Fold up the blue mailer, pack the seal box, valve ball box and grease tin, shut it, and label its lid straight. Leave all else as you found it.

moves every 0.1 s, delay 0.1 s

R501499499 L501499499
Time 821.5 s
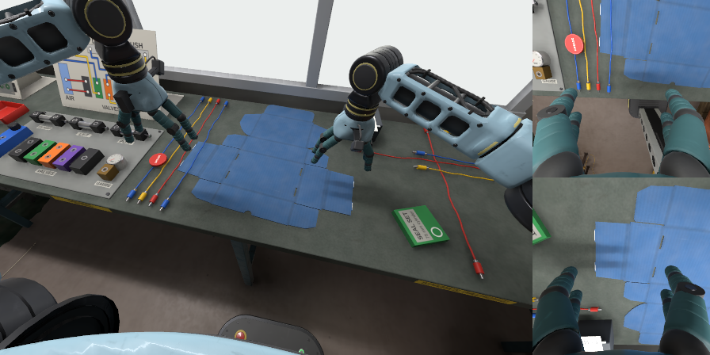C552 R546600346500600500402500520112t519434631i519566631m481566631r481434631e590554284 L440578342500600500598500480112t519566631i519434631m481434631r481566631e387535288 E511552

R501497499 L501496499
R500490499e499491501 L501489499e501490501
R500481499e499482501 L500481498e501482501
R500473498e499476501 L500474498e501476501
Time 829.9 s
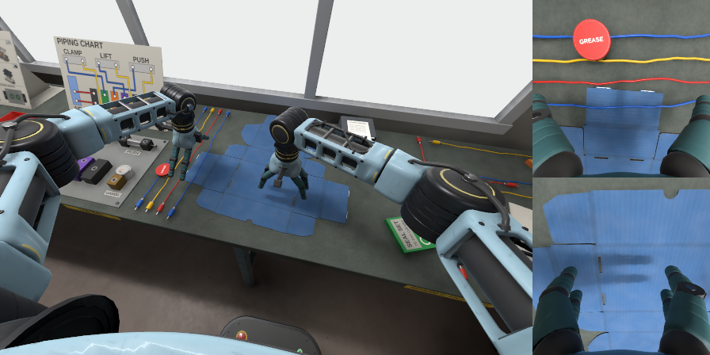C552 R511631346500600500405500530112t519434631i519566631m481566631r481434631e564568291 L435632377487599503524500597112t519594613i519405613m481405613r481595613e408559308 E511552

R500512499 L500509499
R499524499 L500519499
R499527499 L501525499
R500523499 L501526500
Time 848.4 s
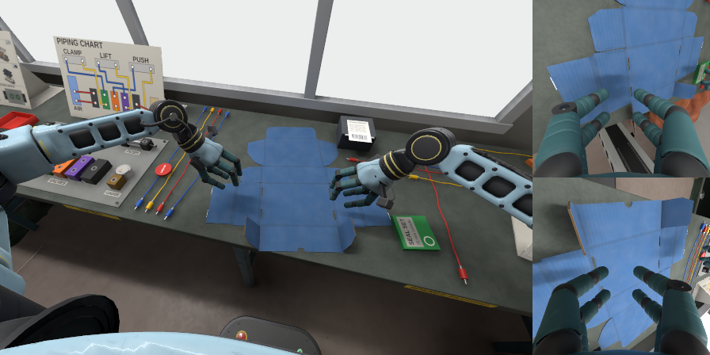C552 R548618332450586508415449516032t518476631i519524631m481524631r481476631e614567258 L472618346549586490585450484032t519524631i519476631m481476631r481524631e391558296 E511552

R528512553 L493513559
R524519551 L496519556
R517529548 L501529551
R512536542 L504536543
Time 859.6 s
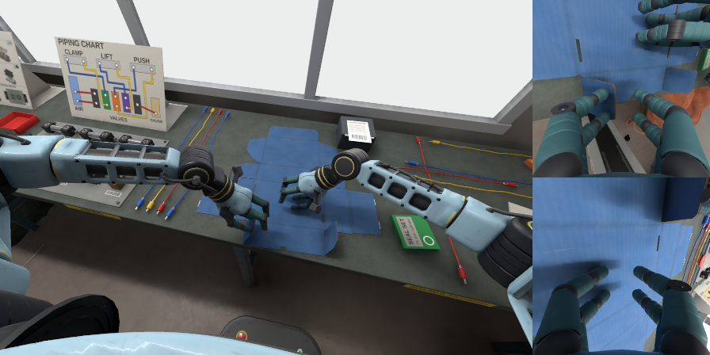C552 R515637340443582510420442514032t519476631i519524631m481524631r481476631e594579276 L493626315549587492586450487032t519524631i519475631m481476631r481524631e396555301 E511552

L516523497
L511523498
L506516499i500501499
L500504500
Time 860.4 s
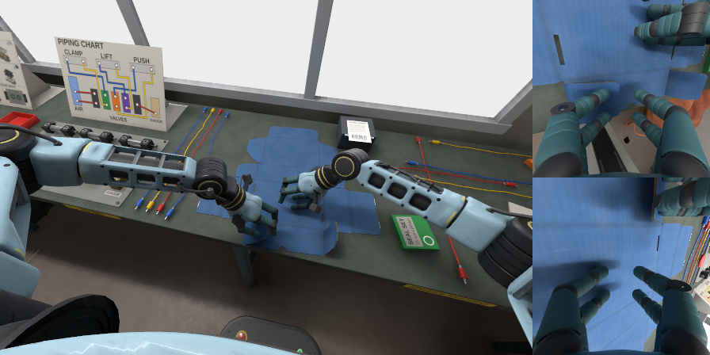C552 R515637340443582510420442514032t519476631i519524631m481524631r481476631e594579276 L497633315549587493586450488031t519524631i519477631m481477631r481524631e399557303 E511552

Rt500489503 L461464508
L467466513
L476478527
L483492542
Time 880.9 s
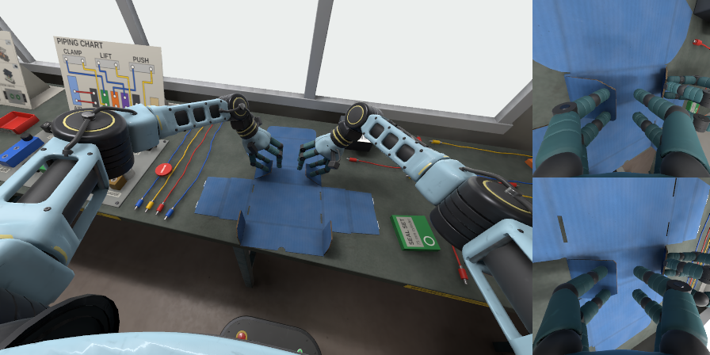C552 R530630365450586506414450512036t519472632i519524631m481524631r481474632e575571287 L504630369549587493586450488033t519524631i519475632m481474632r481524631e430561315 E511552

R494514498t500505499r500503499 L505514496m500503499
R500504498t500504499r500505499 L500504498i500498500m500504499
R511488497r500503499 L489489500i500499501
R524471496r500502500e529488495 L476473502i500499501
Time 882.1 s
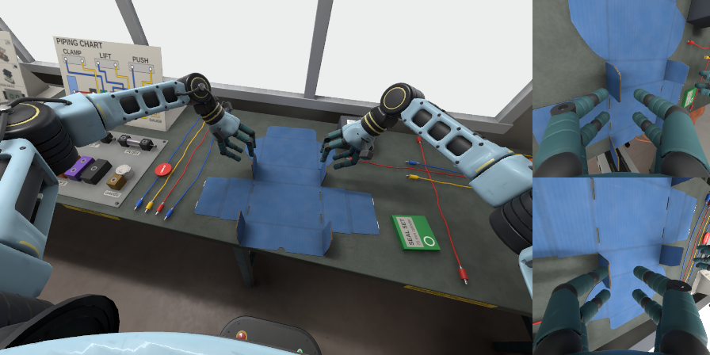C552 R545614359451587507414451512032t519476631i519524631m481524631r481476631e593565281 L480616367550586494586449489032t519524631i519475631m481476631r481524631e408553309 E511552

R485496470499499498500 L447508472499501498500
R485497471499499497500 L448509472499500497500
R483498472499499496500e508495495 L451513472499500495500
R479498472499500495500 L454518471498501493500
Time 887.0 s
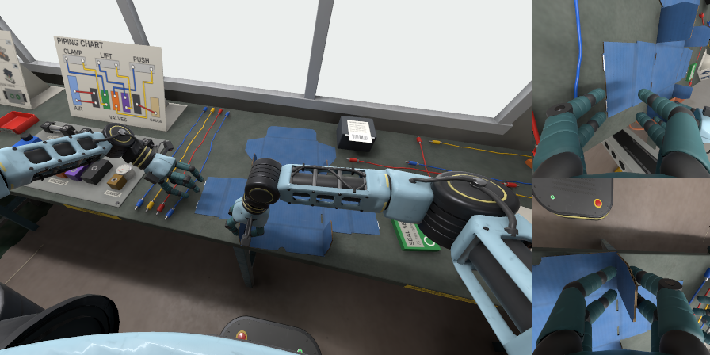C552 R483634315474596504405473513010t519487631i519514631m481514631r481487631e570570290 L443630346566574491574433490043t519530631i519471631m481470631r481529631e383558284 E511552

Rt500505500i500495500m500495500r500505500
Rt500505500i500495500m500495500r500505500
Rt500505500i500495500m500494500r500505500
R501495499t500504498i500494497m500493497r500505497
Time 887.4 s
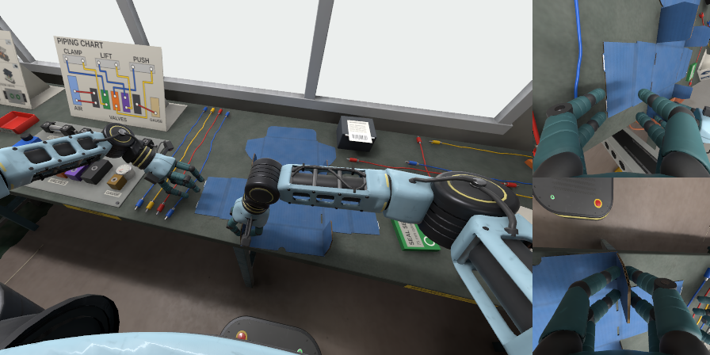C552 R483634315474596504405473513001t519492631i519509631m481510632r481492631e570570290 L443630346566574491574433490043t519530631i519471631m481470631r481529631e383558284 E511552

R501488499t500512493i500481489m500481489r500517490
R501481499t500519488i500470480m500470480r500528481
R501476499t500521487i500469479m500469478r500530479
R501474499
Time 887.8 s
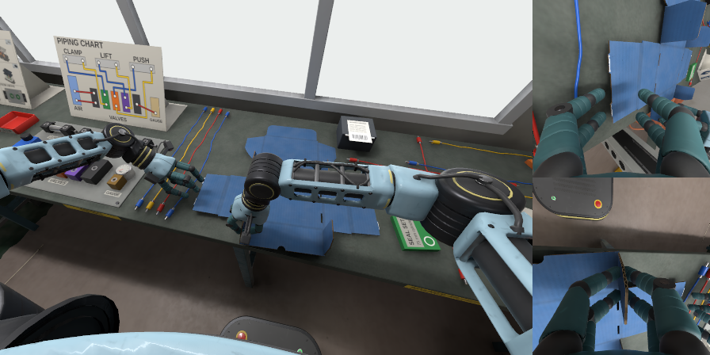C552 R483629315474596504405473513000t519494630i519507630m481507631r481494630e570568290 L443630346566574491574433490043t519530631i519471631m481470631r481529631e383558284 E511552

R500475499
R500481499 L509499498
R500489499t500519489i500469479r500529480 L522500496
L532501495
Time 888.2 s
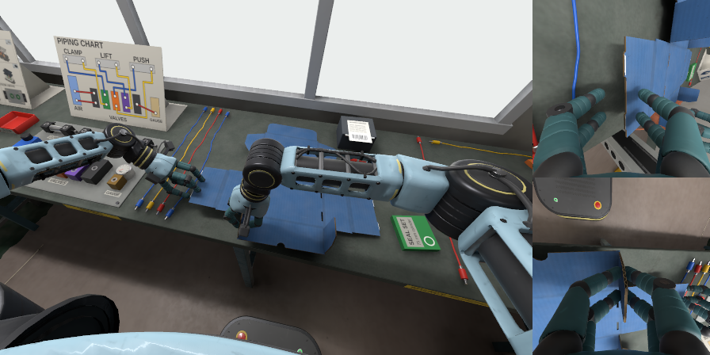C552 R483621315474596504405473513000t519495629i519507631m481507631r481494630e571565291 L444630345566574491574433490043t519530631i519471631m481470631r481529631e383558284 E511552

L533500494
R501504499 L525499495
R501512499 L514497497
R501521498 L507494498
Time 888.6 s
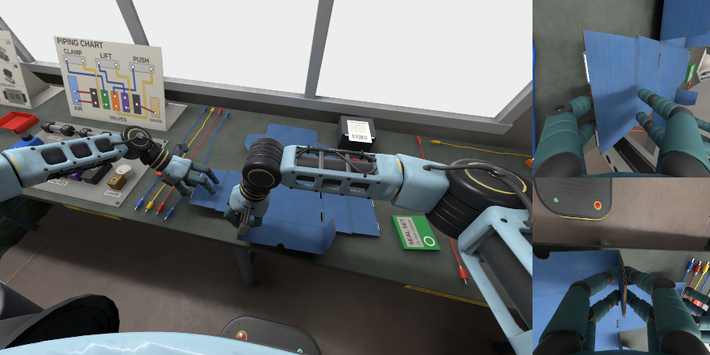C552 R483622315474596504405473513000t519495629i519507631m481507631r481494630e570564291 L454631344566575491574433490043t519530631i519471631m481470631r481529631e384559287 E511552

R501526498 L505491499
R501526499 L506486498
R501522499i500468477 L509481498
R501516499 L514473497e500490502
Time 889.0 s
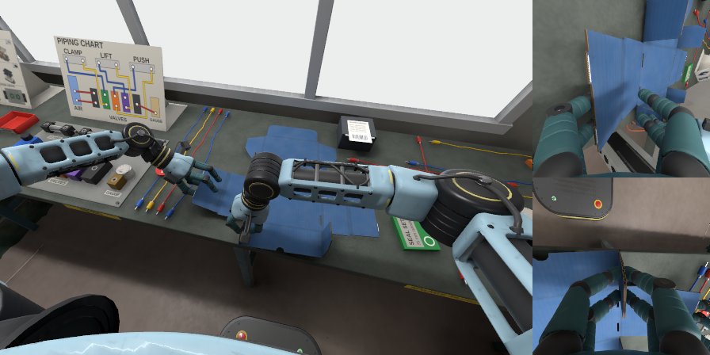C552 R483631315474596504404473513000t519495629i519508631m481507631r481494630e570568290 L456627344566575491574433490043t519530631i519470631m481470631r481529631e384558287 E511552

R501509499 L521464496
Rt500518490r500528482 L529460495m500501500
R501507500 L536462495
Rt500519489i500469478r500528481 L541467495
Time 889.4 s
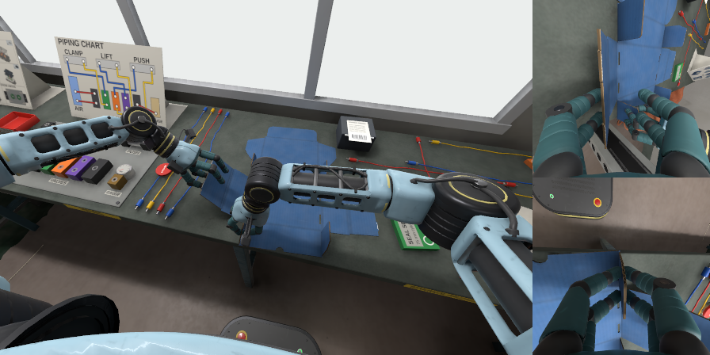C552 R483633315473596505405473513000t519495629i519508631m481507630r481495629e570570290 L464615343566575491574434490044t519530631i519470631m481469631r481529631e384554288 E511552

L546473494m500502499
L533478496i500501499
L507482499
L482483502m500502500
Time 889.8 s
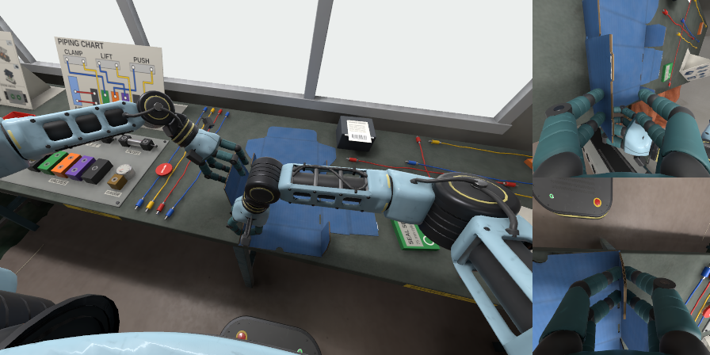C552 R482633315473596505405473513000t519495629i519508631m481507630r481495629e569570290 L478605341566575491574434490044t519530631i519470631m481470631r481529631e388552293 E511552

L470484504
L474487503
Li500500501
hold
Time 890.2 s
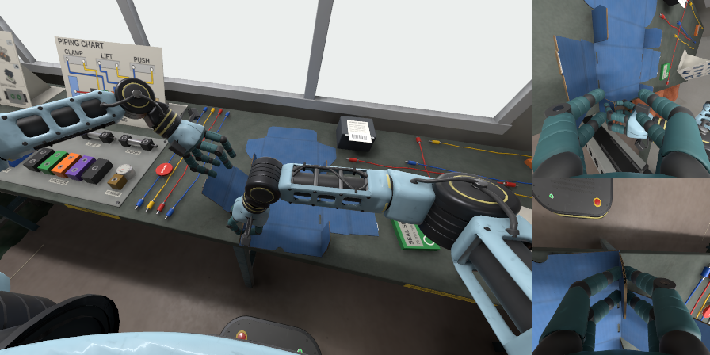C552 R483633315473596505405473513000t519495629i519508631m481507630r481495629e570570290 L469600342566574491574433490043t519530631i519471630m481471631r481529631e385551289 E511552

Lm500499500
L500500500
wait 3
L500500501
L499501501
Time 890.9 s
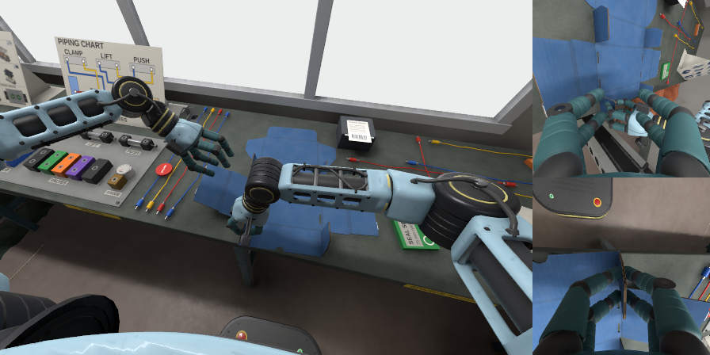C552 R483633315473596505405473513000t519495629i519508631m481507630r481495629e570570290 L468600342566575491574433490043t519530631i519470631m481471631r481529631e384551288 E511552

hold
L500500500
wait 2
Rt500510495i500483491m500483491r500515492 Lt500495500i500505500m500505500r500495500
Rt500499500i500499500m500499500r500499500
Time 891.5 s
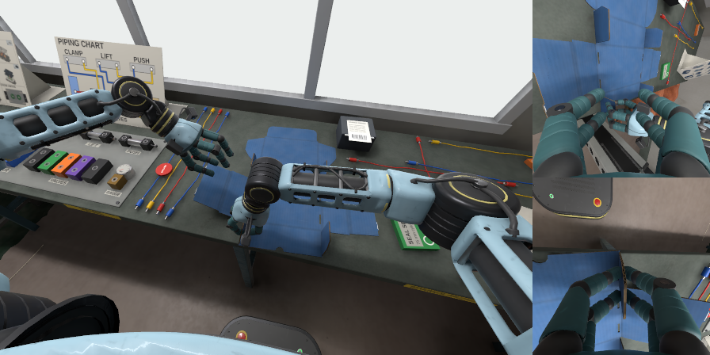C552 R483633315473596505405473513000t519495629i519508631m481507630r481495629e570570290 L468600343566575491574433490043t519530631i519471631m481471631r481529631e384551289 E511552

Rt500498500i500502500m500502500r500498500 Lt500495500
R500506500t500496500i500504500m500504500r500496500 Lt500494498i500510497m500509498r500491498
Rt500489501i500510500m500510500r500489501 Lt500499500i500502500m500501500r500499500
Rt500476501i500522499m500523500r500476501
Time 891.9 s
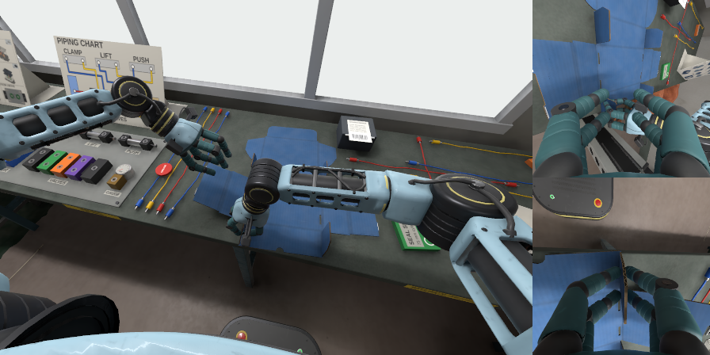C552 R483634315474596504405473513004t519492629i519511631m481511631r481492629e570571289 L468600342566574491574433490028t519523630i519478630m481478630r481522630e384551288 E511552

Rt500480501i500518499m500518500r500480501 L501499498i500497501
Ri500511500m500511500r500487501
Rt500497500
hold
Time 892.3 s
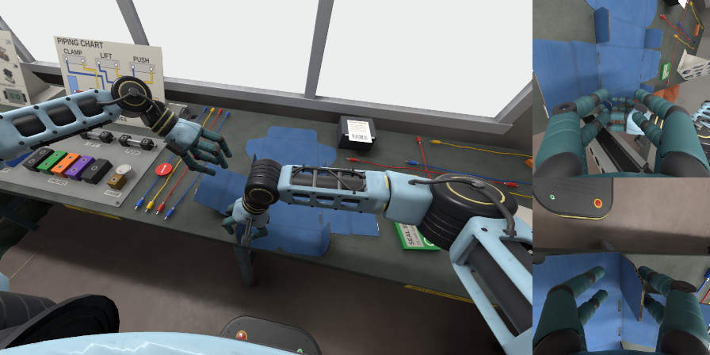C552 R483634315474596504405473513043t519470631i519529631m481529631r481472631e570571289 L468600342566574491574433490031t519524631i519477631m481476631r481524631e384551288 E511552

hold
hold
R499488499e497492503
R494470498500501500500e496483505
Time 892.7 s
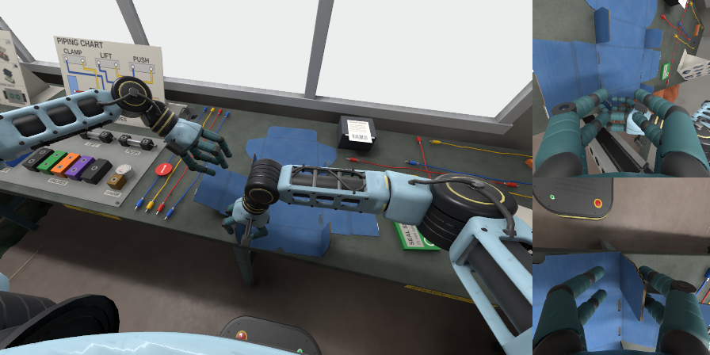C552 R483634315474596504405473513043t519471631i519530631m481529631r481471631e570571289 L468600342566574491574433490031t519524631i519476631m481476631r481524631e384551288 E511552

R496457499
R503456501500500502500
R520466504500500504500
R539479508500500506500
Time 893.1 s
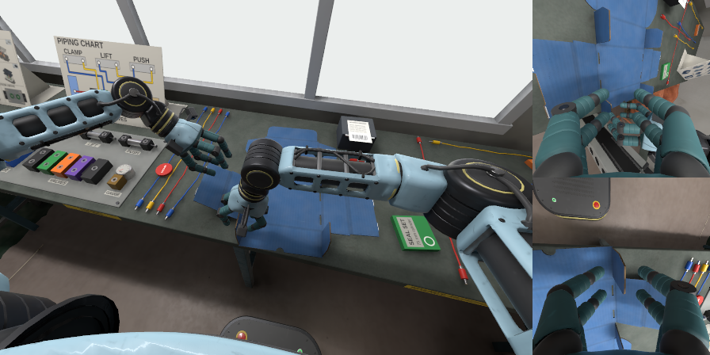C552 R483620315472596504405472514043t519471631i519530631m481529631r481471631e570564291 L468600342566574491574433490031t519524631i519476631m481476631r481524631e385551288 E511552

R554489511501500508500 L512502493501500502500
R560493513501500509500 L529507482501501507500
R562494513501500509500 L544511473501501510500e515494519
R562494513501500509500 L551513469502500512500e522490526
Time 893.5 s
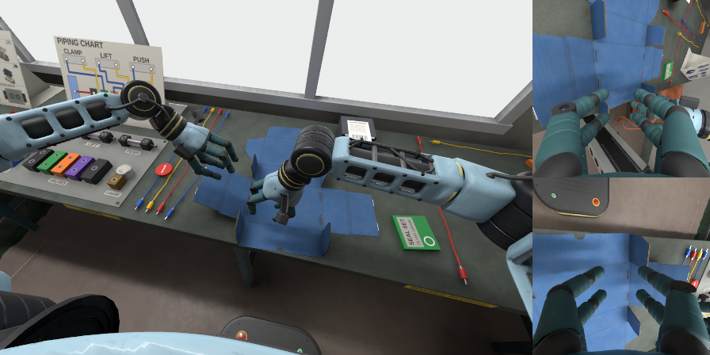C552 R501615319463593506408462514043t519471631i519530631m481529631r481471631e588564284 L474602339562578491577437489032t519524631i519476631m481476631r481524631e385551289 E511552

R562495513501500509500 L552514468502500512500
R561495513501500509500e538501465 L552514467502500512500
R560495513501500509500e533497466 L551513467502500512500
R561495513501500509500e528498467 L552513468502500512500
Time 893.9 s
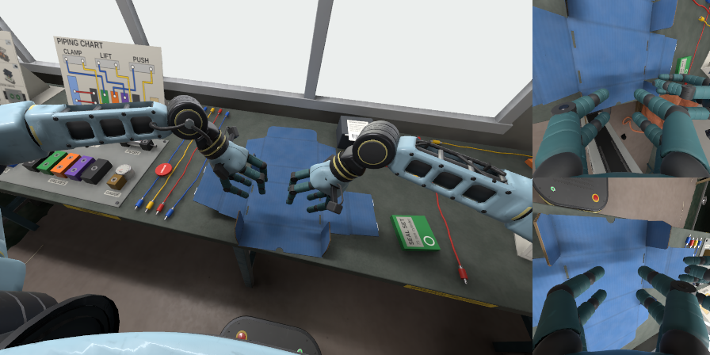C552 R520613324453588507413453513043t519471631i519530631m481529631r481471631e605565271 L490607329551586492585448488032t519524631i519476631m481476631r481524631e394547299 E511552

R561494513501500509500 L551514468502500512500
R561494513501500508500 L552514468502500512500
R560495512501500508500 L552514468502500512500
R559496512501500508500 L552514470502500511500
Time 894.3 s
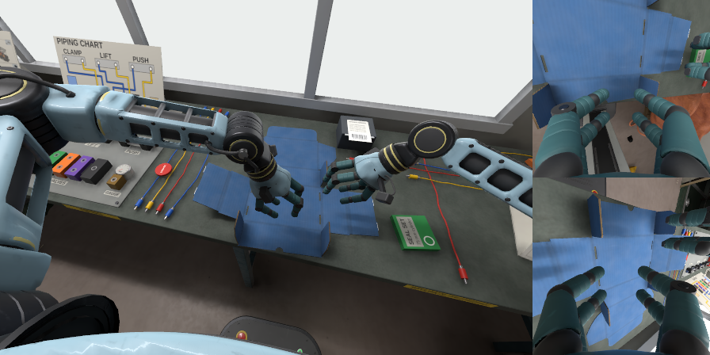C552 R544611330442581508419442512043t519471631i519530631m481529631r481471631e614564260 L511613316535594495593465487032t519524631i519476631m481476631r481524631e414543312 E511552

R556500511502500508500 L552514474502500508500
R552508508502500507500 L553513481501500504500
R547519504501500505500 L545518488e552511501
R542530501 L528527493500500500500e536514499
